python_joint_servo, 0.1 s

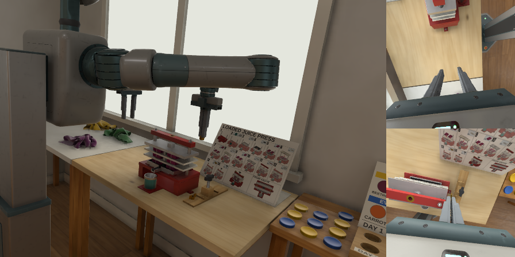R joints 100 57 -100 124 -87 86 63, 499 -284 266, 0 0 -100, 6 -100 0, 3. L joints 94 44 -95 130 91 -87 -5, 464 180 252, 0 0 -100, -100 1 0, 44. Torso joints 855. Base. Camera -417 -927 542, 78 59 -22, 62 -77 11
right.servo_j([1.742, 0.987, -1.742, 2.161, -1.515, 1.492, 1.104])
right.gripper.move(0.003)
left.servo_j([1.640, 0.768, -1.652, 2.262, 1.585, -1.511, -0.087])
left.gripper.move(0.044)
torso.move(0.855)
base.move(0.000, 0.000, 0.000)

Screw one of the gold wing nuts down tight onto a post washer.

right.servo_j([1.769, 0.962, -1.728, 2.244, -1.485, 1.502, 1.009])
right.gripper.move(0.000)
left.servo_j([1.639, 0.768, -1.653, 2.262, 1.583, -1.510, -0.087])
